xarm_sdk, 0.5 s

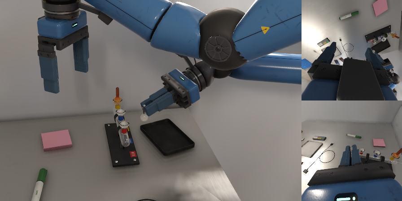R 581 35 161, 56 75 -34, 82 -57 10, 8. L 682 216 302, 0 0 -100, 0 -100 0, 94. Camera 255 813 648, 33 -81 -48, -92 -40 3
right.set_servo_cartesian([580.6, 35.4, 161.2, 164.3, -69.4, 69.9])
right.set_gripper_position(71)
left.set_servo_cartesian([682.1, 215.7, 302.5, -180.0, 0.0, 0.0])
left.set_gripper_position(850)

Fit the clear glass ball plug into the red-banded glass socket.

right.set_servo_cartesian([580.4, 40.4, 158.0, 179.5, -74.8, 50.8])
right.set_gripper_position(53)
left.set_servo_cartesian([682.2, 215.8, 302.4, -180.0, 0.0, 0.0])
